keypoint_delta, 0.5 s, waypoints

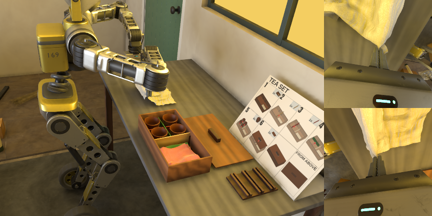R -15 720 1255, 0 100 0, 93 0 36, 2. L -98 720 1468, 1 100 0, -93 1 -37, 1. Base. Camera 803, 4 53 84, 100 -7 0

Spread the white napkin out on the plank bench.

R455530481504500500496500497 L454530483503501504495501501 B500500500
